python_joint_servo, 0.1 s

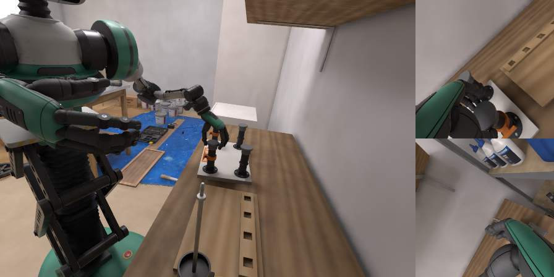R joints 17 16 -4 134 51 -71 94, 459 -52 410, 17 99 -3, 91 -17 -39, 96, tips 15 -12 123, 21 106 124, 4 106 125, -13 107 122, -28 104 102. L joints -30 41 28 132 33 -72 29, 359 405 143, 1 0 -100, -95 -31 -1, 47, tips 15 -16 124, 21 -78 125, 4 -78 125, -12 -79 122, -28 -81 109. Torso joints 318. Base. Camera 748 -215 503, -51 75 -42, 80 59 9
right.servo_j([0.296, 0.276, -0.068, 2.334, 0.883, -1.236, 1.643])
right.gripper.move(0.096)
right.move_thumb(0.015, -0.012, 0.123)
right.move_index(0.021, 0.106, 0.124)
right.move_middle(0.004, 0.106, 0.125)
right.move_ring(-0.013, 0.107, 0.122)
right.move_little(-0.028, 0.104, 0.102)
left.servo_j([-0.519, 0.719, 0.493, 2.306, 0.575, -1.258, 0.505])
left.gripper.move(0.047)
left.move_thumb(0.015, -0.016, 0.124)
left.move_index(0.021, -0.078, 0.125)
left.move_middle(0.004, -0.078, 0.125)
left.move_ring(-0.012, -0.079, 0.122)
left.move_little(-0.028, -0.081, 0.109)
torso.move(0.318)
base.move(0.000, 0.000, 0.000)

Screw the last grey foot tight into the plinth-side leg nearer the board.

right.servo_j([0.297, 0.275, -0.068, 2.333, 0.883, -1.235, 1.642])
left.servo_j([-0.339, 0.662, 0.294, 2.327, 0.223, -1.567, 0.943])
